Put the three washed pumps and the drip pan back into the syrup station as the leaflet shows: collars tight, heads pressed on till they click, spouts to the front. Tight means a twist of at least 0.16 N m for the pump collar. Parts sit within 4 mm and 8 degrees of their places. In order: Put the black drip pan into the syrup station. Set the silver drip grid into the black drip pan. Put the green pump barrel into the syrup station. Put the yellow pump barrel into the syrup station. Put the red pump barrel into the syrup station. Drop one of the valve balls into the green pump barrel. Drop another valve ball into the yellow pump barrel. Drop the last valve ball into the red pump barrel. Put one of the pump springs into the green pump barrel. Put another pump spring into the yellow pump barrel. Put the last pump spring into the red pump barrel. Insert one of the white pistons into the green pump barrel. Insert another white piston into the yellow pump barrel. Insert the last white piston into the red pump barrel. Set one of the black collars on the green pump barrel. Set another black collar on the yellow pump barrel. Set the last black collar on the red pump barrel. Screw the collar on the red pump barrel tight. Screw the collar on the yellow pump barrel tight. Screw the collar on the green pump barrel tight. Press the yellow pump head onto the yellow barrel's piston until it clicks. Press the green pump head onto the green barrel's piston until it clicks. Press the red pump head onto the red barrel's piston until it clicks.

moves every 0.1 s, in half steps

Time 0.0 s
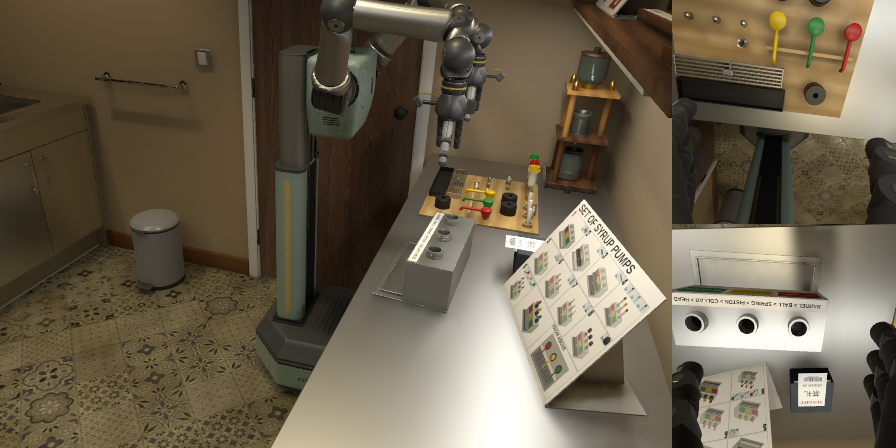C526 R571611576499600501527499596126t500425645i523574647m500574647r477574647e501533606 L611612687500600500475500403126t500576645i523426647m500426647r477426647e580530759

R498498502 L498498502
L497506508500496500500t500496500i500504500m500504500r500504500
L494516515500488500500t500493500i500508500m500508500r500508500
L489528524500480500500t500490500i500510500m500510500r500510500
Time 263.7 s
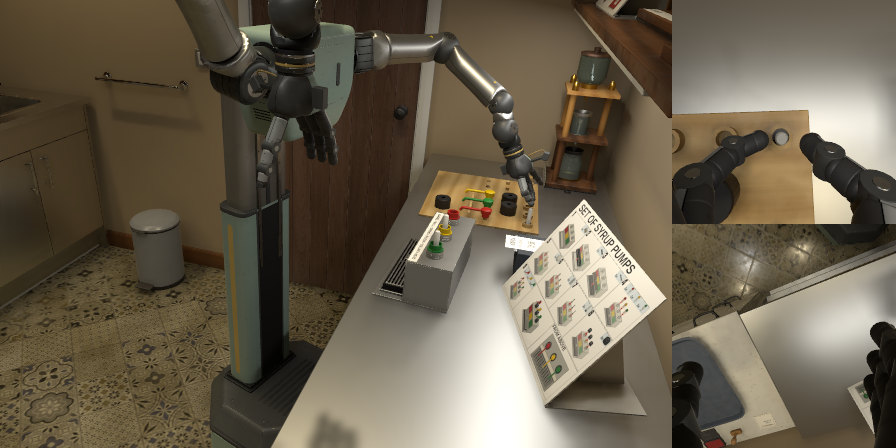C526 R484579455500600501558500581126t500425645i523574647m500574647r477574647e428501507 L657668637545587480460500408024t500522645i523397629m500480647r477400631e587566705

L500520502
hold
hold
hold
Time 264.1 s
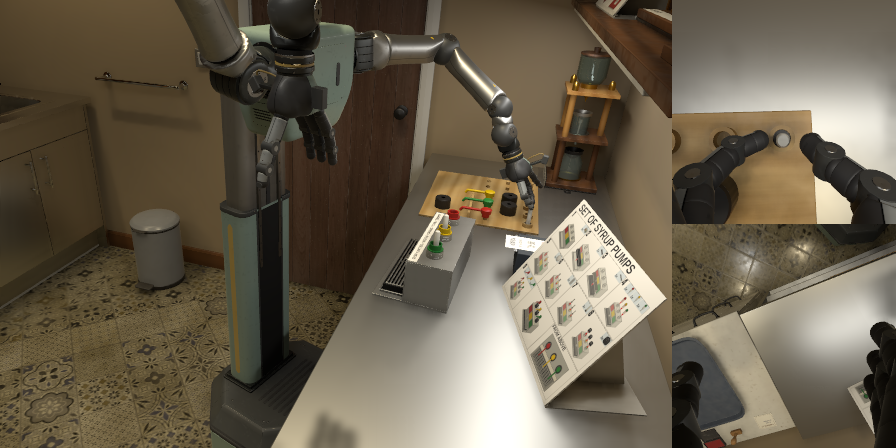C526 R484579455500600501558500581126t500425645i523574647m500574647r477574647e428501507 L657670638546587480460500408024t500522645i523397629m500480647r477400631e587567705

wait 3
L496498501
hold
hold
L498498500
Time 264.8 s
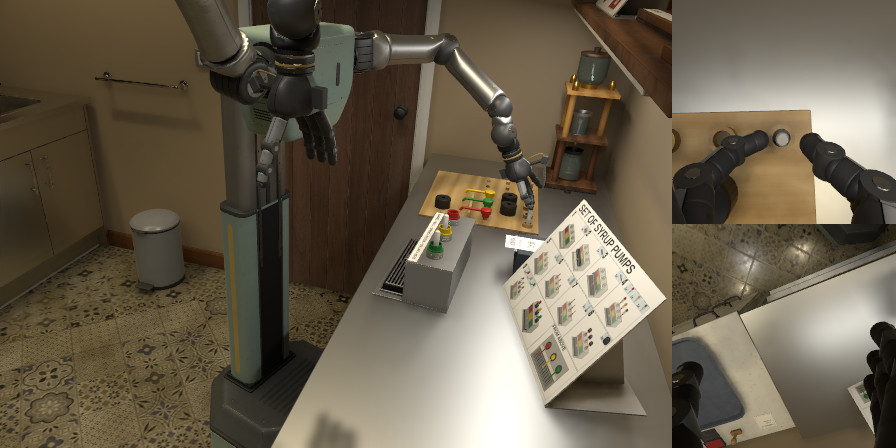C526 R484579455500600501558500581126t500425645i523574647m500574647r477574647e428501507 L657670637546587480460500408024t500522645i523397629m500480647r477400631e587567705

hold
L500504500
L500516502
L500526502t500496500m500504500r500498498
L498526500t500494500m500505500e510502485
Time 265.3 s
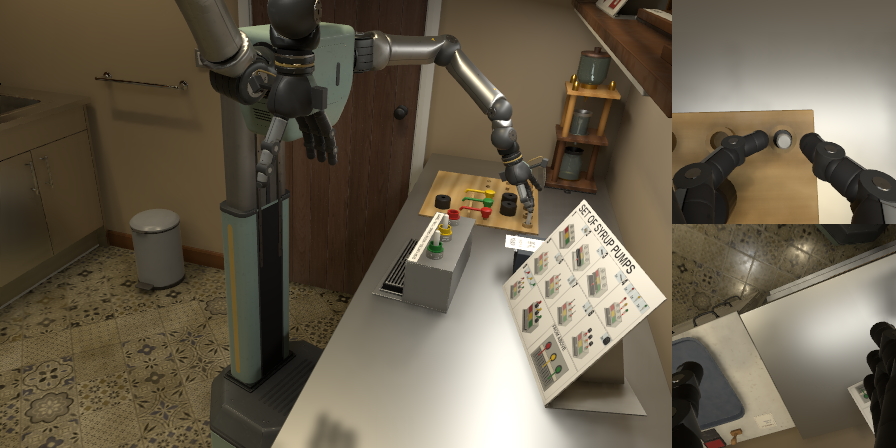C526 R484579455500600501558500581126t500425645i523574647m500574647r477574647e428501507 L658674638546587480460500408023t500521645i523397629m500481647r477400631e588568703

L498518500m500505500
Lt500494500m500505500
L496500501t500494500m500505500
Lt500495500m500505500
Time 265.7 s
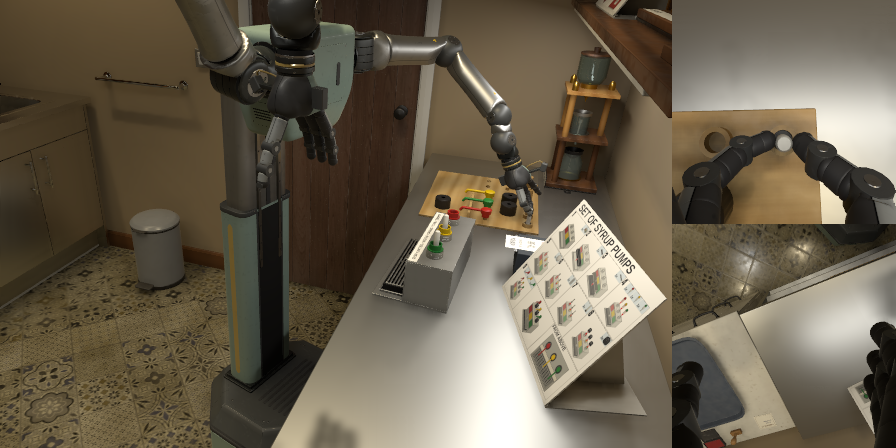C526 R484579455500600501558500581126t500425645i523574647m500574647r477574647e428501507 L658676637546587480460500408011t500515645i523397629m500486647r477401632e589568702

Lt500499499m500502499
Lt500496498i500501501m500507497r500498498
Lt500493496i500504504m500512494r500501501
Lt500491496i500508506m500514494r500505504
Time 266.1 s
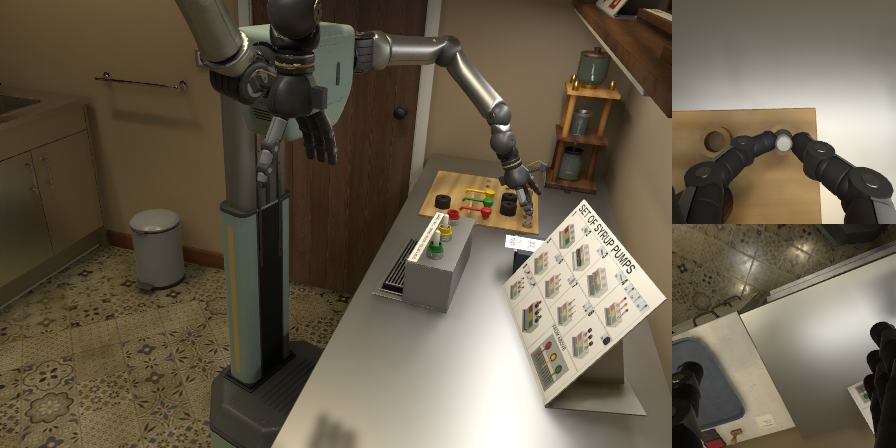C526 R484579455500600501558500581126t500425645i523574647m500574647r477574647e428501507 L658676638546587480460500408008t500514645i523398630m500488646r477401633e589568702

Li500507506r500506505
L498488502i500506505r500507505
L498468502i500507505
L494448497r500504503
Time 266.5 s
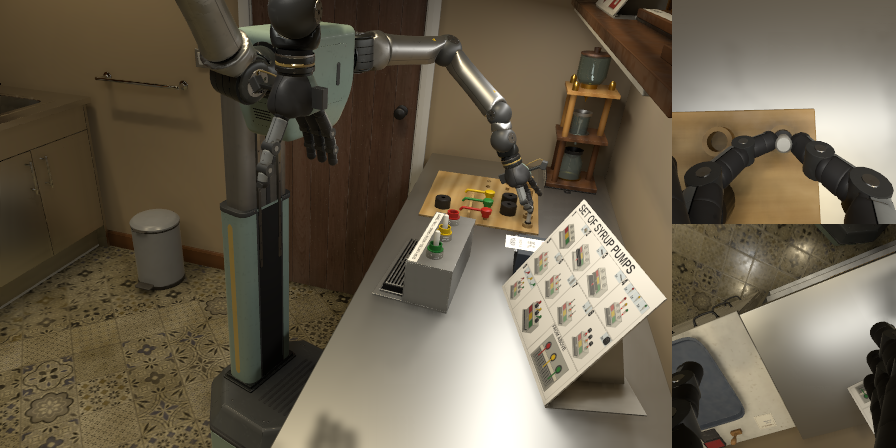C526 R484579455500600501558500581126t500425645i523574647m500574647r477574647e428501507 L658673637546587480460500408008t500513644i523407637m500488646r477409638e588568703

L485438492r500505503
L467434480500502500500i500505503
L445438467500504500500i500505503r500502501
L430446457500504500500i500505503r500503501
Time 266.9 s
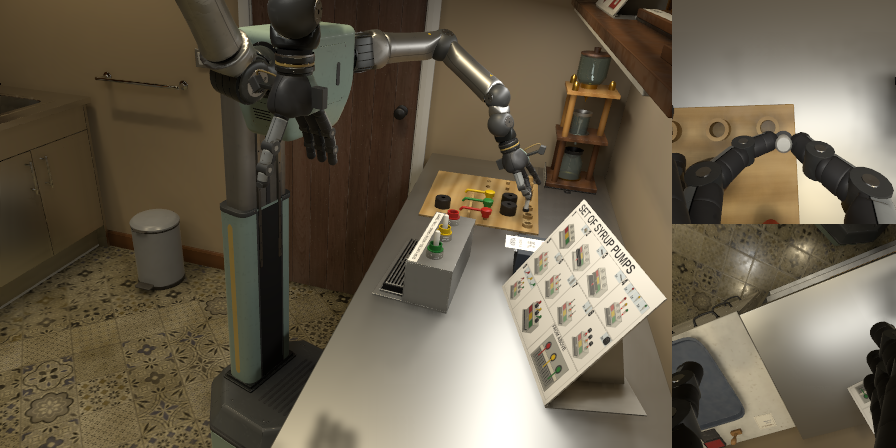C526 R484579455500600501558500581126t500425645i523574647m500574647r477574647e428501507 L651660633546586479459500409008t500513644i523413641m500488646r477414641e585564708

L421456450500504502500
L418464448500506502500i500503501r500504502
L416466447500506500500r500505503e515480476
L416468447500504500500
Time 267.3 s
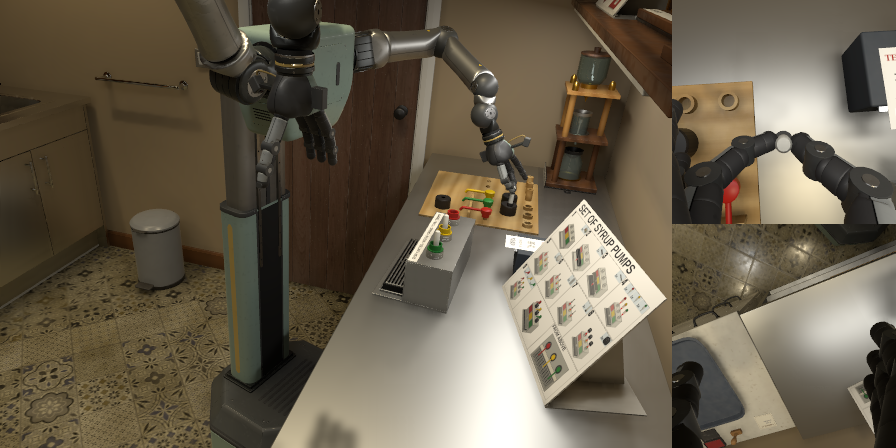C526 R484579455500600501558500581126t500425645i523574647m500574647r477574647e428501507 L633652622545586477455500410008t500513644i523418643m500488646r477417643e586561706

L414470447500504500500i500504502
L414470447500506500500
L416470449500506502500
L416470447500504502500
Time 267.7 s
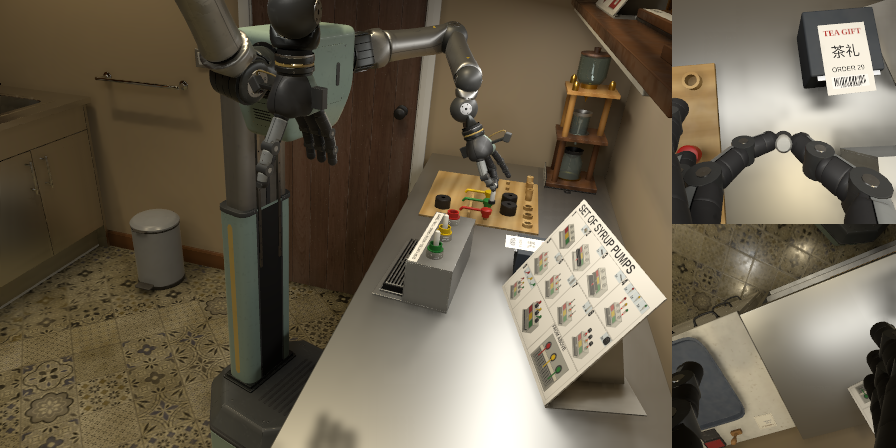C526 R484579455500600501558500581126t500425645i523574647m500574647r477574647e428501507 L615645610544586476452500412008t500513644i523421645m500488646r477420645e591557696

L416472449500504502500e528462411
L414470447500506500500
L416470449
L414470447500504500500e508442378
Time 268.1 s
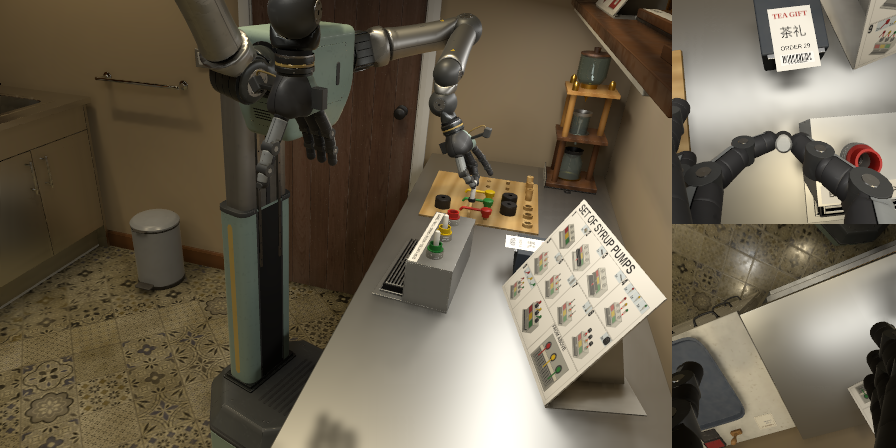C526 R484580455500600501558500581126t500425645i523574647m500574647r477574647e428501507 L597639598543586474449500414008t500513644i523422645m500488646r477420645e597549676

L416470449500504502500e493428376
L425476454502504502500e478422380
L438484458e476444398
L457494465500502500500e482476424
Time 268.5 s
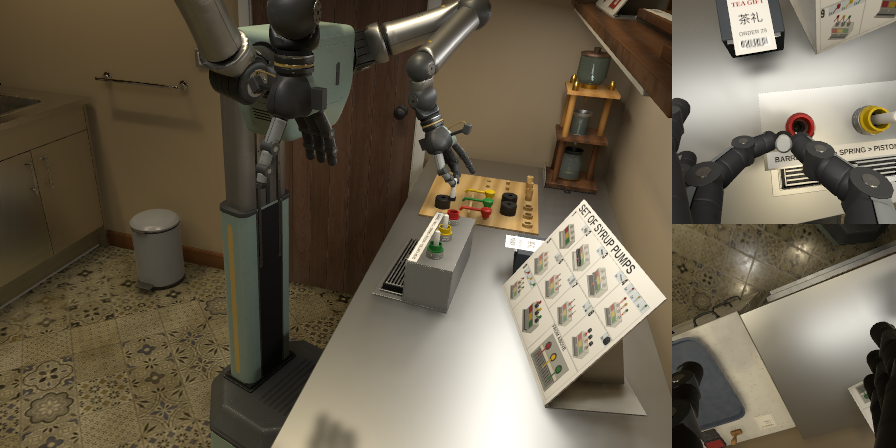C526 R483580455500600501558499581126t500425645i523574647m500574647r477574647e428501507 L581634586542587474447500415008t500513644i523422645m500488646r477420645e593533650

L480508474e496504458
L496512486498502502500e500510484
Le501506496
L501500504
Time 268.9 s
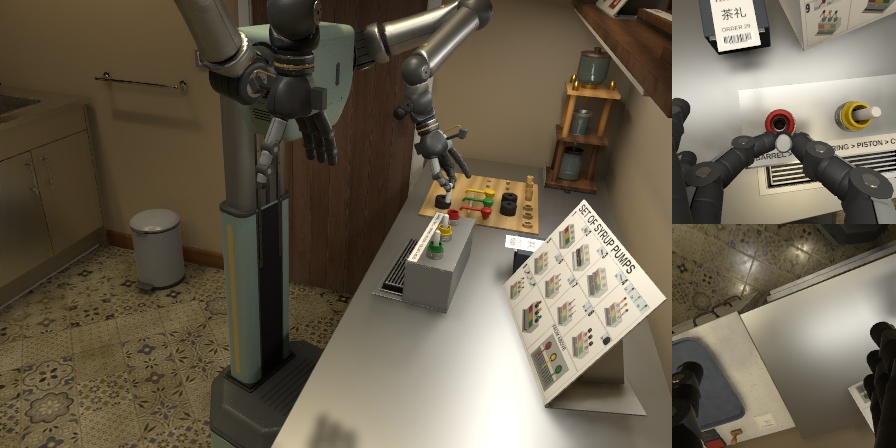C526 R484580455500600501558499581126t500425645i523574647m500574647r477574647e428501507 L579635582542587473446500416008t500513644i523422645m500488646r477420645e592534644

hold
hold
L502500500
L508500497
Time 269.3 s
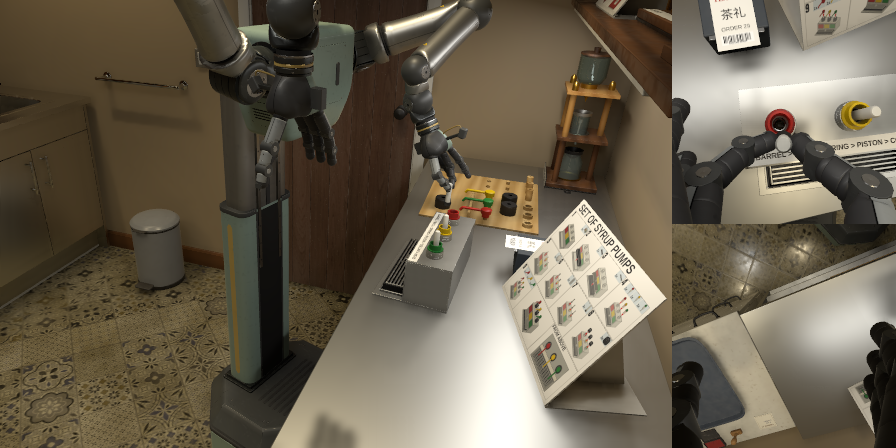C526 R483580455500600501558499581126t500425645i523574647m500574647r477574647e428501507 L579635582541587472445499416008t500513644i523422645m500488646r477420645e593534645

L514502496
L518502496500500498500
L516504496
L510506497
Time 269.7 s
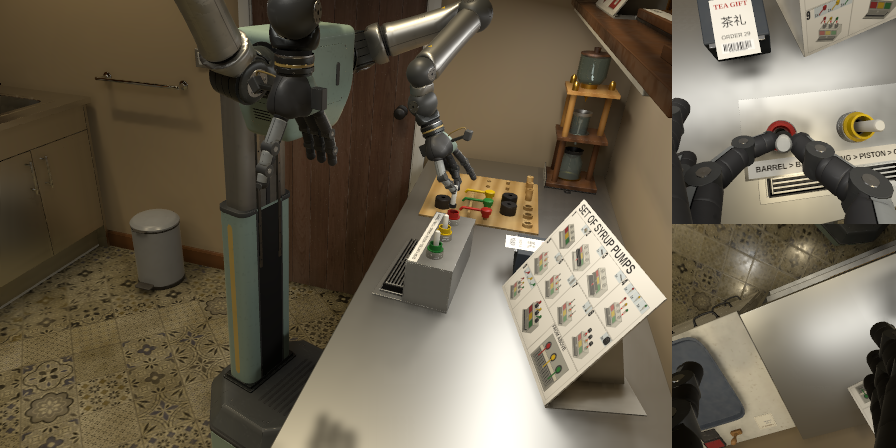C526 R484580455500600501558499581126t500425645i523574647m500574647r477574647e428501507 L582636580542586473446500416008t500513644i523422645m500488646r477420645e593535645

L504510499
L500516502
L498526502
L498532502t500494498m500510496
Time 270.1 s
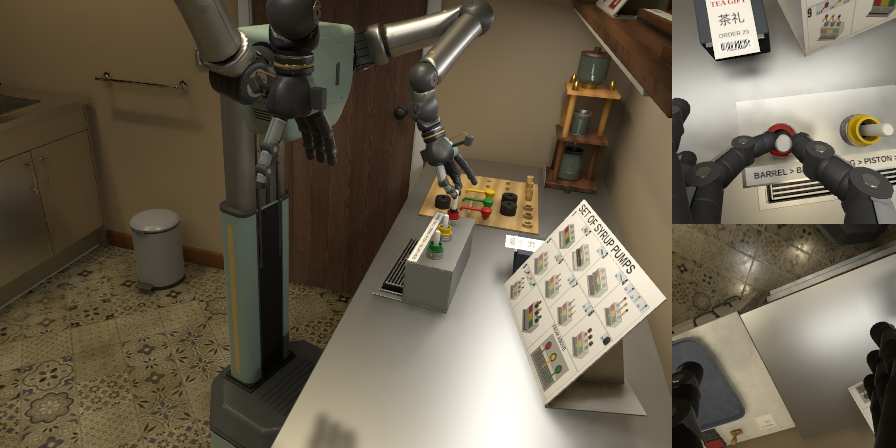C526 R483580455500600501558499581126t500425645i523574647m500574647r477574647e428501507 L583640580542586473446500416008t500513644i523422645m500488646r477420645e594538644

L498530502t500498499m500503499
L499524504t500501500m500499500
L499512504
Lt500501500
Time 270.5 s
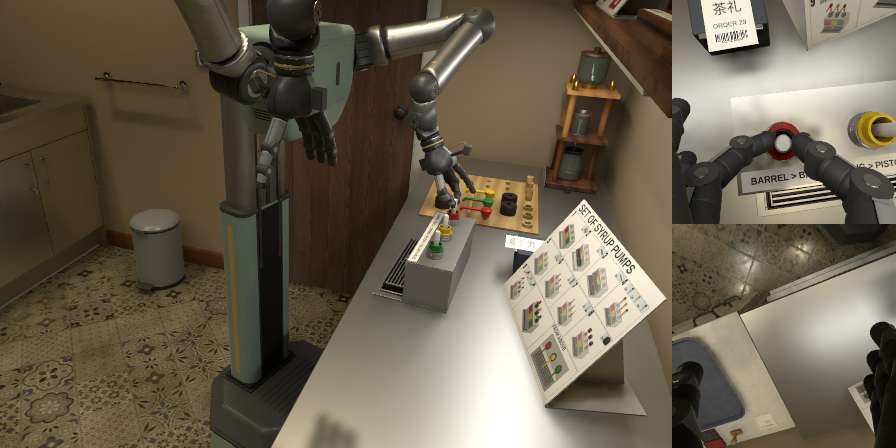C526 R484580455500600501558499581126t500425645i523574647m500574647r477574647e428501507 L583646580542586473446500416011t500515645i523422645m500486647r477420645e595542643

Lt500501500m500499500
Lt500503500m500497500
L500498502t500505500i500492496m500495500r500492496
Li500486492r500487493
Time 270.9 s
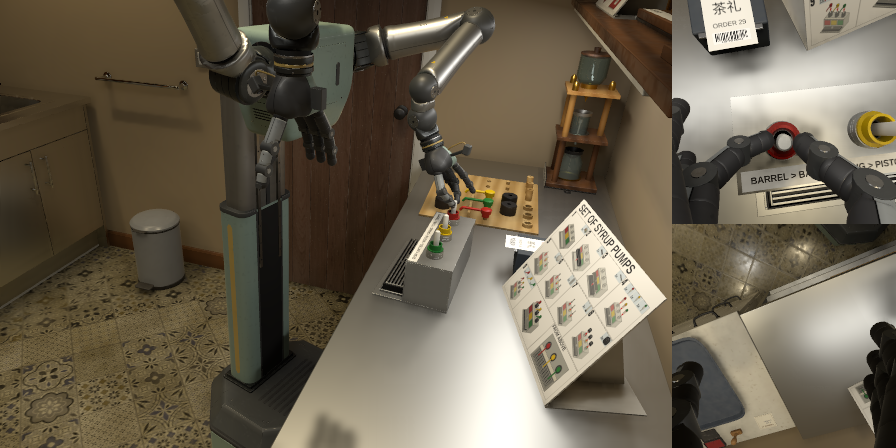C526 R483580455500600501558499581126t500425645i523574647m500574647r477574647e428501507 L583646580542586473445500416016t500517645i523420645m500484647r477419644e595542643

Li500482489r500488493
Li500485489r500487490
Lt500501500i500490492r500490492
L501500504
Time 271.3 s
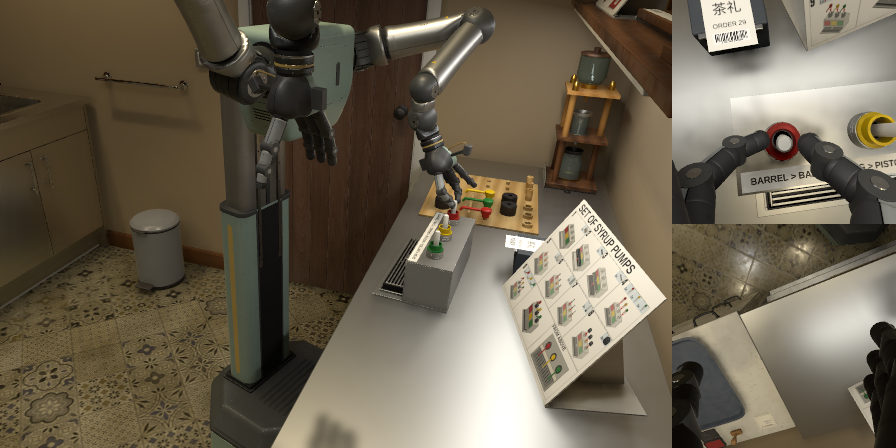C526 R483580455500600501558499581126t500425645i523574647m500574647r477574647e428501507 L583646580542586473446500416021t500520645i523403634m500481647r477405636e595542643

Li500493494r500494495
Lr500493494
L499498504i500496496r500496496
Li500498498r500496496
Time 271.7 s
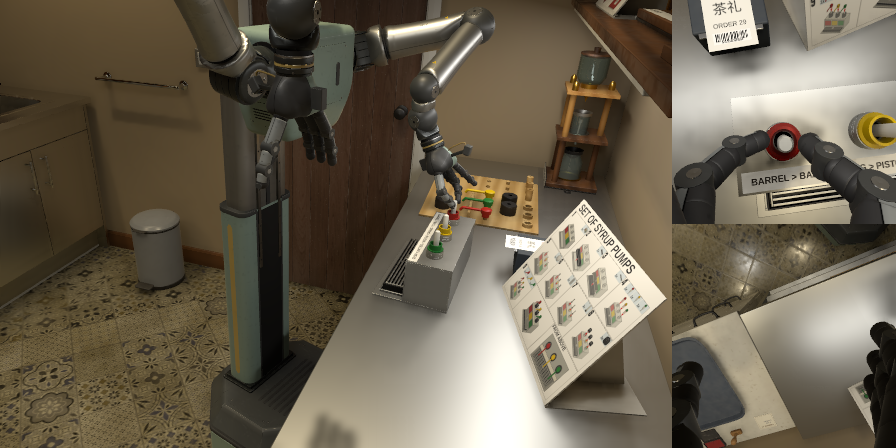C526 R483580455500600501558499581126t500425645i523574647m500574647r477574647e428501507 L583646580542586473446500416022t500520645i523398630m500481647r477399631e595543643

L499488504t500504500m500497500r500498498
L501468504500498500500t500507500m500493500
L506456511500496502500t500510500m500490500
L513458524500492502500t500511500m500489500
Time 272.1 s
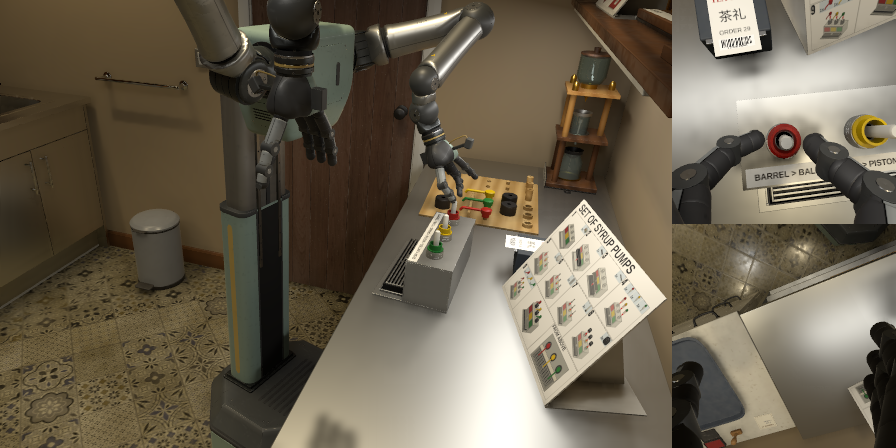C526 R483580454500600501558499581126t500425645i523574647m500574647r477574647e428501507 L583640581542587473447500415033t500526645i523397629m500475647r477397629e595539646

L528472545502486502500t500512500m500488500
L547486564502482502500t500513500m500488500e506492576
L555502577501482504500t500511500m500490500e504506590
L558514583501480504500t500507500m500494500
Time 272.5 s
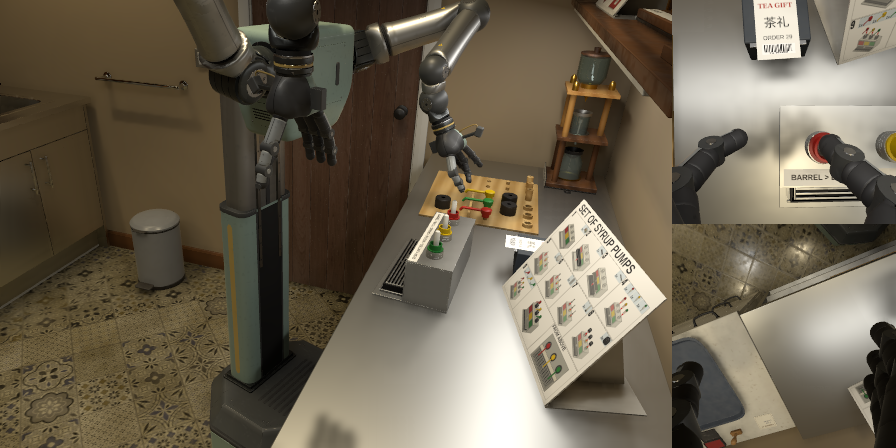C526 R483580455500600501558499581126t500425645i523574647m500574647r477574647e428501507 L592637593543588479457500410059t500539645i523397629m500462647r477397629e595537661

L560522585503478504500
L560526583503478504500
L560526583502478502500
L558526583500478502500
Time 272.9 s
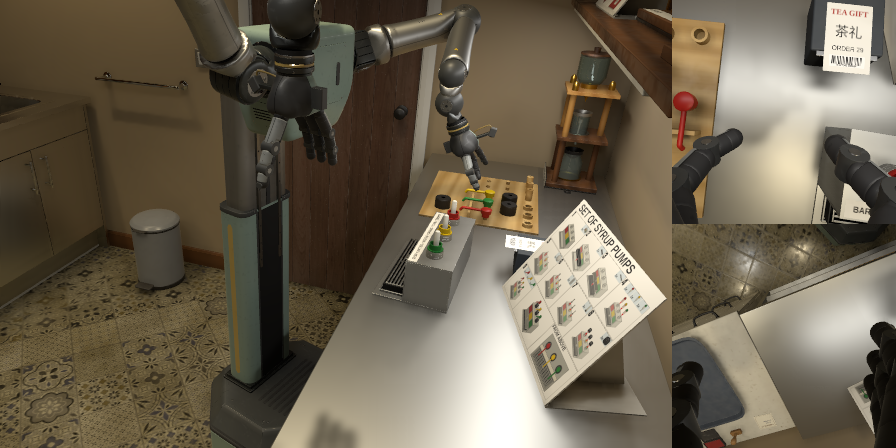C526 R484579455500600501558499581126t500425645i523574647m500574647r477574647e428501507 L606643612543589488473500404065t500542645i523397629m500459647r477397629e594545683

L557526581501480504500
L560526583501480504500e476548578
L560526585500478502500
L560526585500478502500e472542562
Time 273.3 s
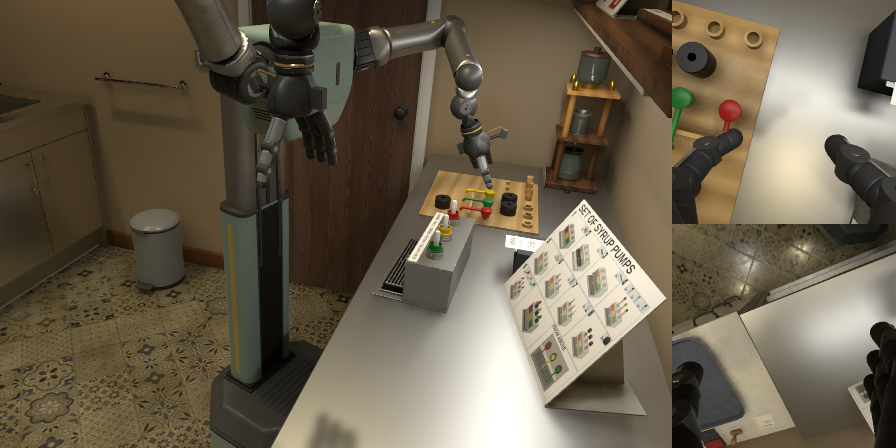C526 R484579455500600501558499581126t500425645i523574647m500574647r477574647e428501507 L619649630542591495489499401065t500542645i523397629m500459647r477397629e588554701

L559526581501478504500e473536552
L560526583501478504500e476532544
L559526581500478502500e479528535
L560526583500478502500
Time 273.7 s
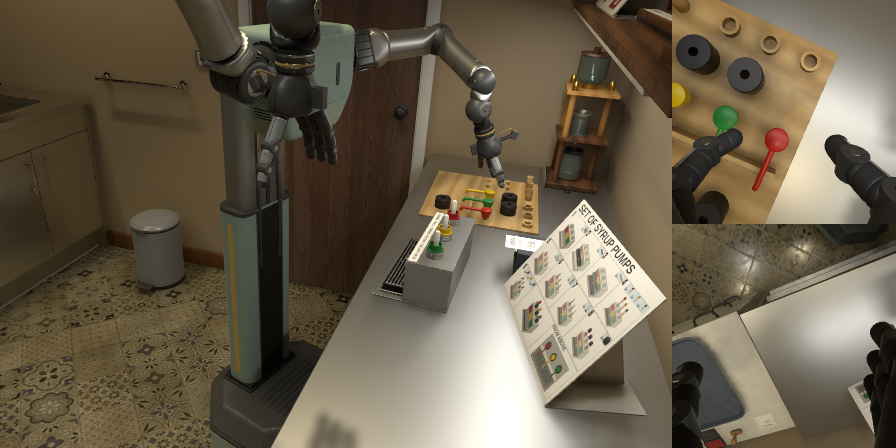C526 R484579455500600501558500581126t500425645i523574647m500574647r477574647e428501507 L632655648539592502505500400065t500542645i523397629m500459647r477397629e582562712

L558526583500478502500
L560526583500478502500
L560530583501480504500
L555536577499480504500
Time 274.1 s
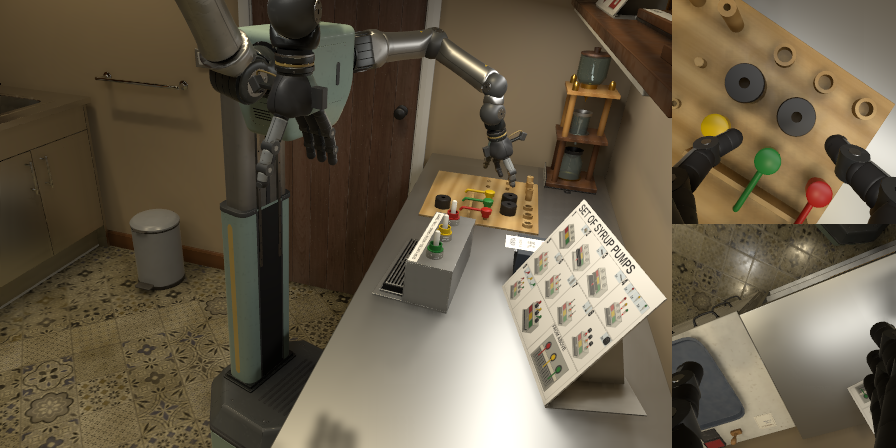C526 R484579455500600501558500581126t500425645i523574647m500574647r477574647e428501507 L645662667536593508521500402065t500542645i523397629m500459647r477397629e580565716

L550544572498478502500
L542552557500480502500
L527552539500486500500
L513546520500490500500
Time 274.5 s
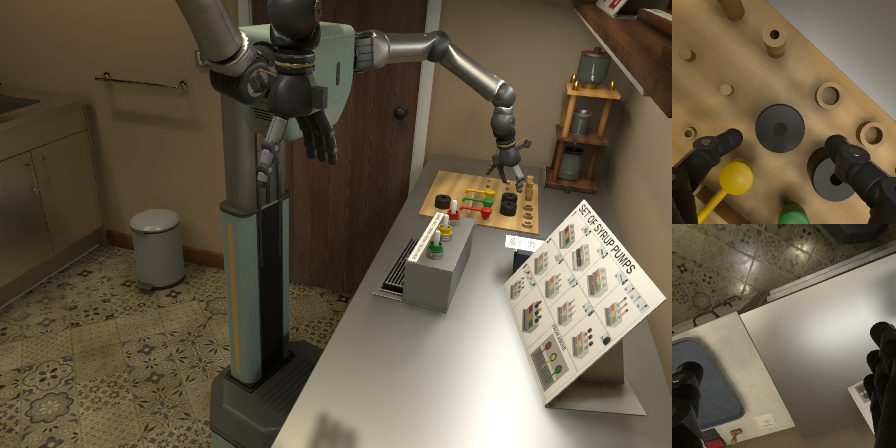C526 R484579455500600501558500581126t500425645i523574647m500574647r477574647e428501507 L655673679532594512535500406065t500542645i523397629m500459647r477397629e582567712

L501530506
L498510500
hold
hold
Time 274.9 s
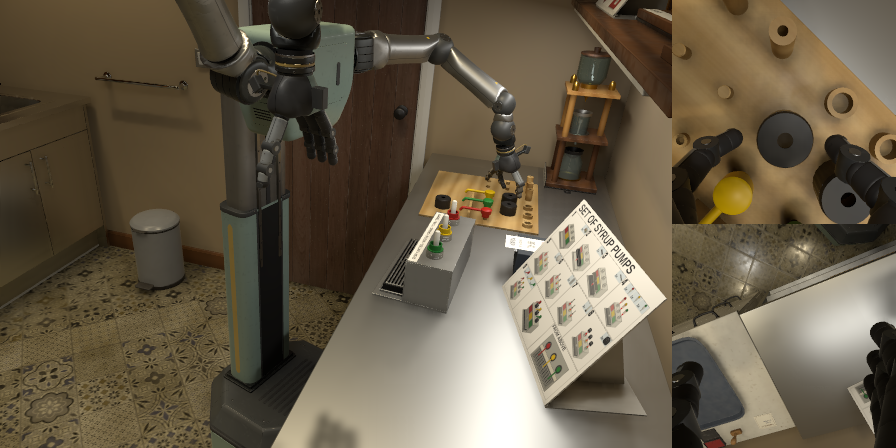C526 R484579455500600501558500581126t500425645i523574647m500574647r477574647e428501507 L655677680532594513537500407065t500542645i523397629m500459647r477397629e584568710

hold
hold
L498498498
L496496497
hold
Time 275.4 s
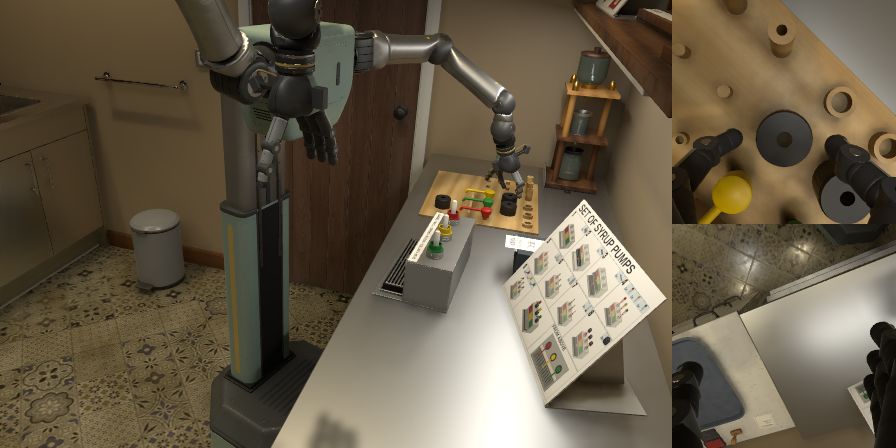C526 R484579455500600501558500581126t500425645i523574647m500574647r477574647e428501507 L655677680532594513537500407065t500542645i523397629m500459647r477397629e584568710

hold
hold
L498506500
L498514500500498500500t500498500m500502500
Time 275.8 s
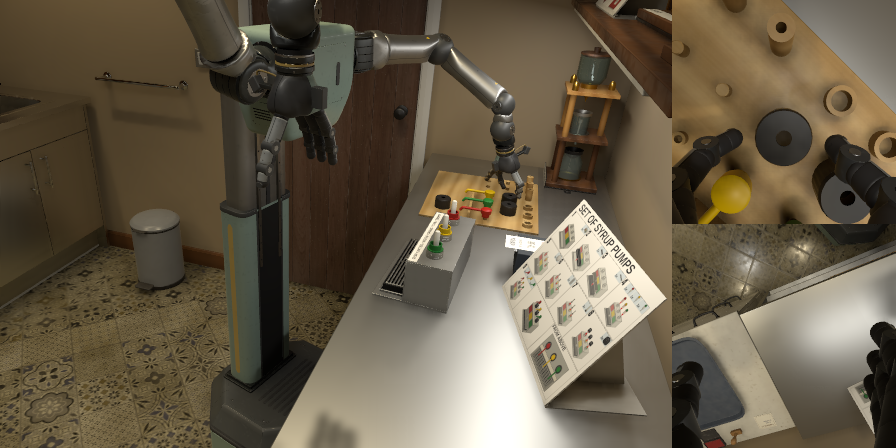C526 R484579455500600501558500581126t500425645i523574647m500574647r477574647e428501507 L655678680532594513537500407065t500542645i523397629m500459647r477397629e584568710

L498518500t500495500m500505500
L496520503t500491500m500509500
L496520503t500489500m500511500
L498514500t500499500m500502500
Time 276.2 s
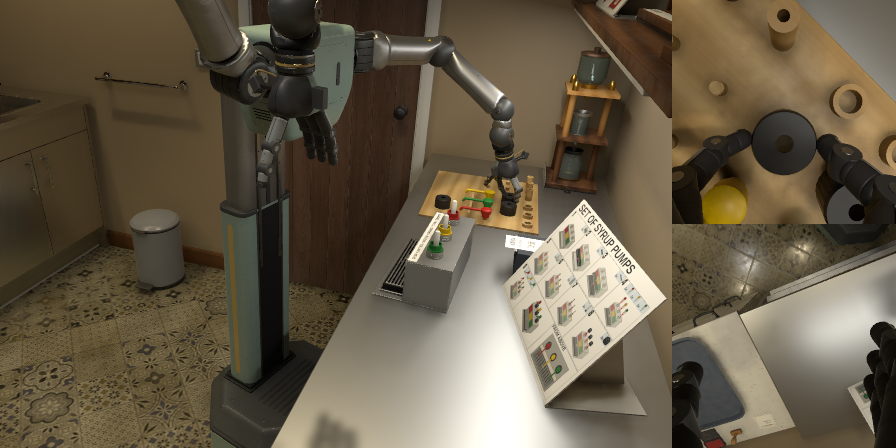C526 R484579455500600501558500581126t500425645i523574647m500574647r477574647e428501507 L655682680532594513538500407049t500534645i523397629m500468647r477397629e585570708

L498506500t500495499i500502502m500507498r500502502
L496502501t500491498i500506505m500514497r500506505
Lt500486497m500520495r500506505
L498498500i500506505r500506505
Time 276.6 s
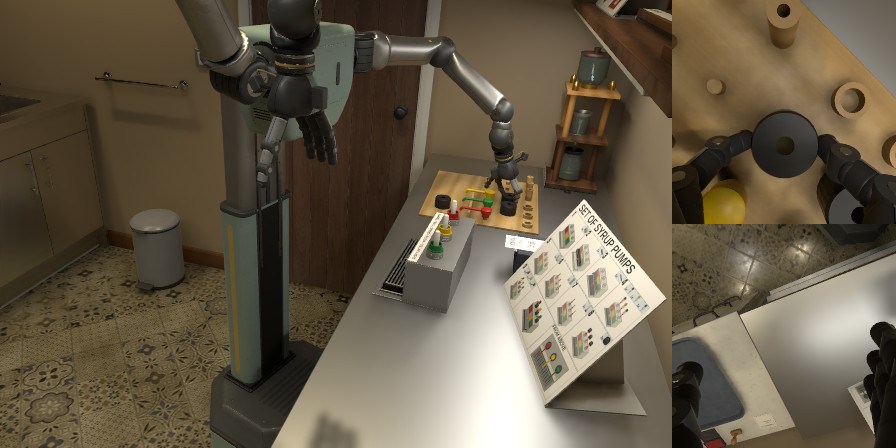C526 R484579455500600501558500581126t500425645i523574647m500574647r477574647e428501507 L655683680532594513537500407046t500533645i523402633m500470646r477402633e585570708

Lt500486497i500506505m500520495r500506505
Li500506505r500506505
Li500507505r500507505
hold
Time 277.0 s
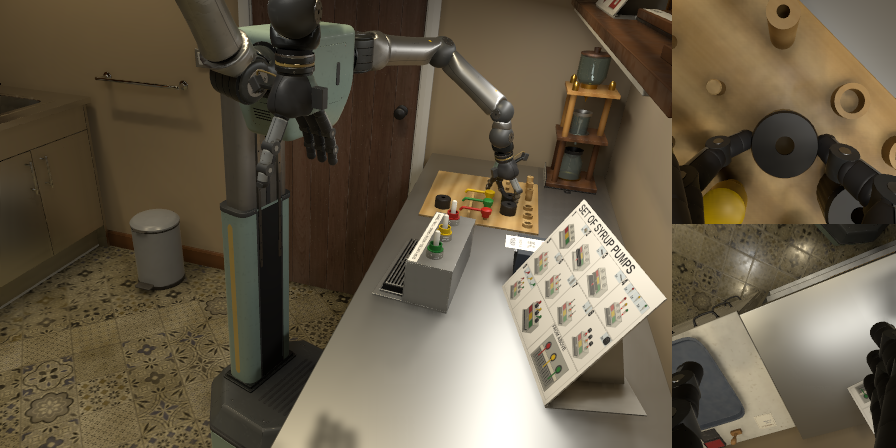C526 R484579455500600501558500581126t500425645i523574647m500574647r477574647e428501507 L655683680532594513537500407046t500533645i523409639m500470646r477409639e585570708

L498494500
L498478500t500486497i500502501r500504502
L496456499498502500500i500503502r500504502
L491434493500508500500i500503502r500504502
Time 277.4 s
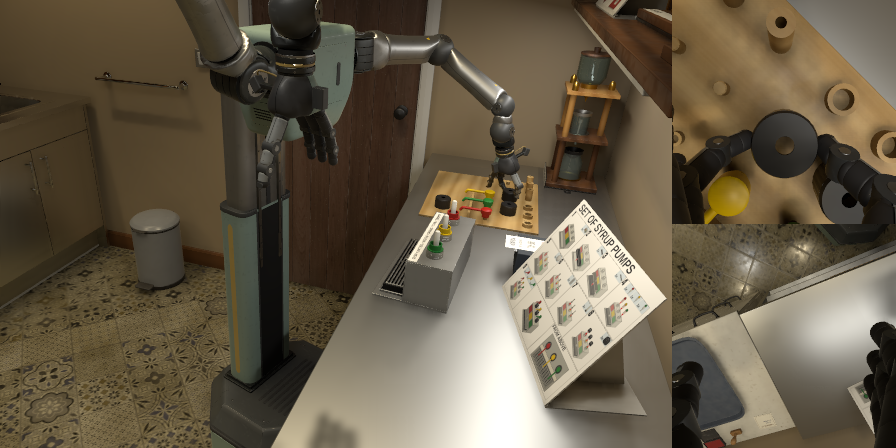C526 R484579455500600501558500581126t500425645i523574647m500574647r477574647e428501507 L654677680532594512536500407046t500533645i523413641m500470646r477414642e584569710

L483420482500516498500i500503502r500505503
L467420462500520500500i500501500r500505502
L454428446500524500500
L447438435500524500500
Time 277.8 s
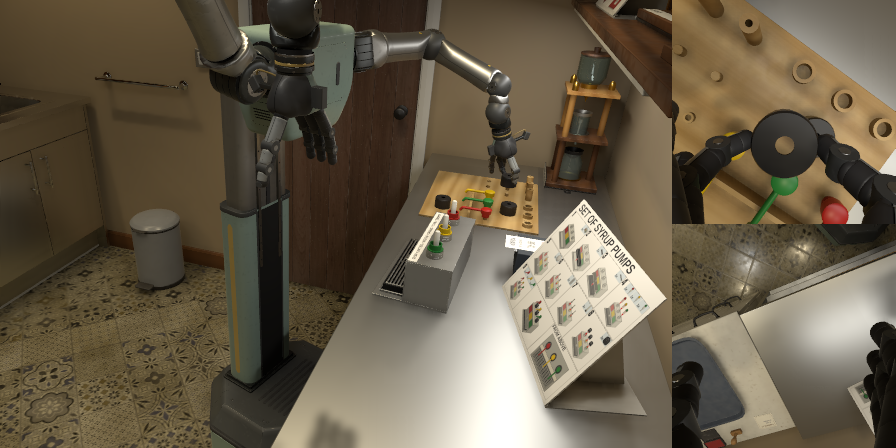C526 R484579455500600501558500581126t500425645i523574647m500574647r477574647e428501507 L647661670534594507521500402046t500533645i523415642m500470646r477420644e578566717

L440448427500524500500i500503501r500503501
L439458423500524502500i500505502
L437462422500524502500
L437468422500524500500i500505502
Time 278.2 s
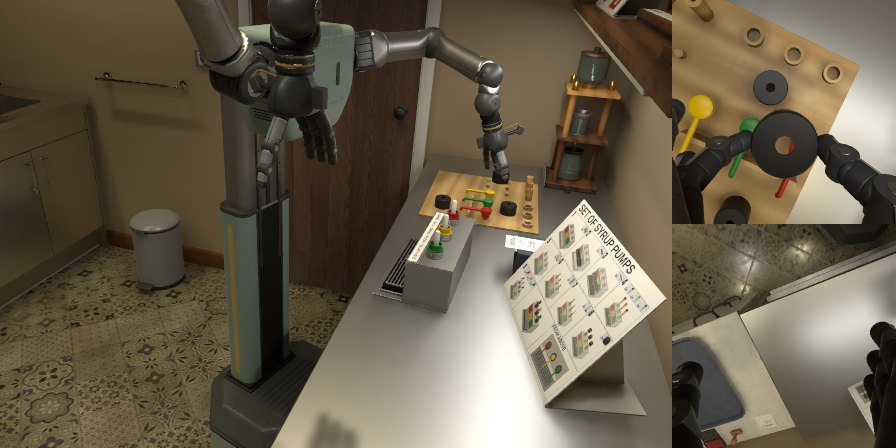C526 R484579455500600501558500581126t500425645i523574647m500574647r477574647e428501507 L634652653535594501502500400046t500533645i523419644m500470646r477422645e579564717

L435470420500524500500e522484471
L435472422500524500500e527482464
L435474422500524502500e529482460
L433476420500526502500e532478451
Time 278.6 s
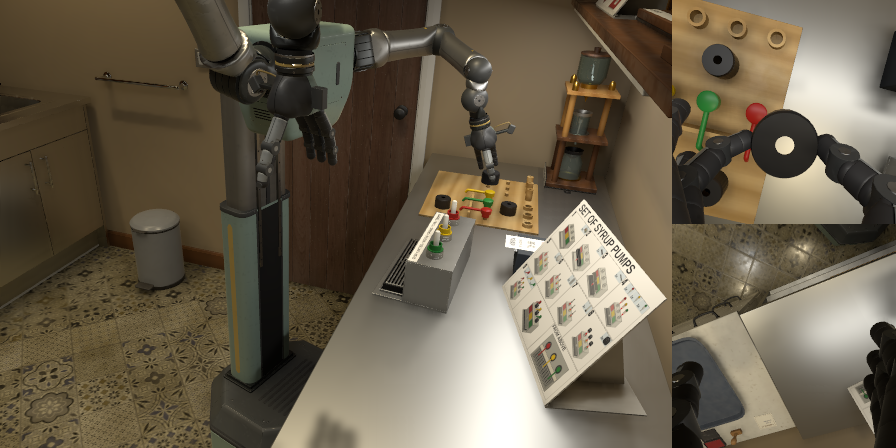C526 R484579455500600501558500581126t500425645i523574647m500574647r477574647e428501507 L620646635534594495484500401046t500533645i523422645m500470646r477422645e584561710

L435474420500524500500
L437474422498524500500
L435474422498524502500e529464433
L435474420500524502500e530452423
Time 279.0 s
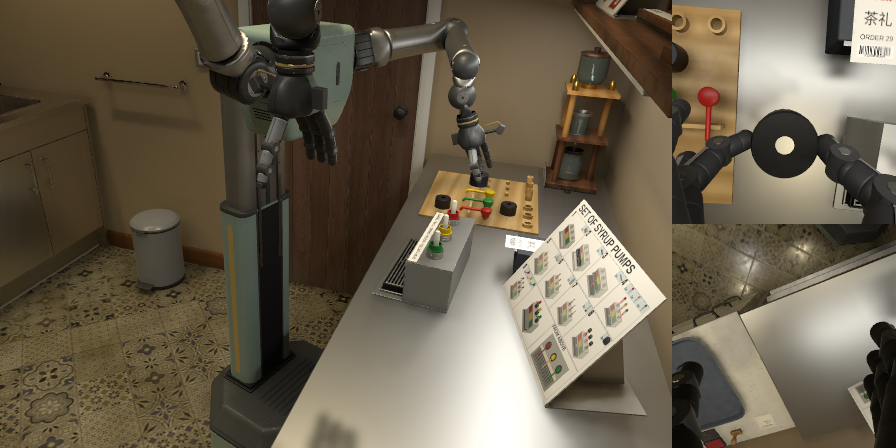C526 R484580455500600501558500581126t500425645i523574647m500574647r477574647e428501507 L606640617532594488466500406046t500533645i523422645m500470646r477422645e591555697

L435472420500526500500e525446414
L435474420500526500500e518446411
L435474422500524500500e514454411
L435474422500524502500e510466412
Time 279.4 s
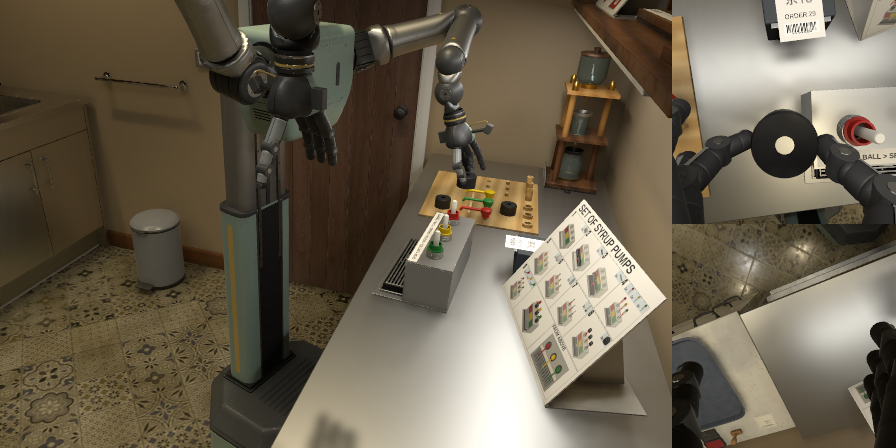C526 R483580455500600501558500581126t500425645i523574647m500574647r477574647e428501507 L592635599530594483449501414046t500533645i523422645m500470646r477422645e595543678

L435474422498524502500e504470411
L437474422498524500500
L437474420500524500500
L439476421500524500500
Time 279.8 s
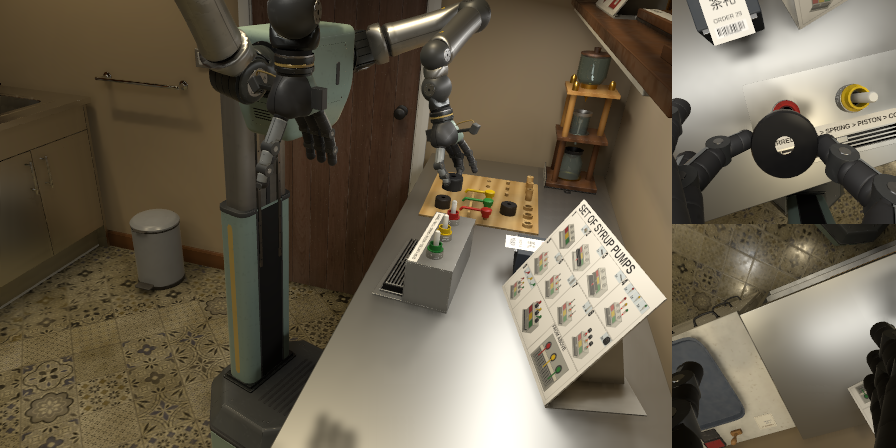C526 R483580455500600501558500581126t500425645i523574647m500574647r477574647e428501507 L579630581526594478434501425046t500533645i523422645m500470646r477422645e595537657

L439478421498524500500
L441484419498524500500e481484418
L442488417500526500500
L446494412500526500500
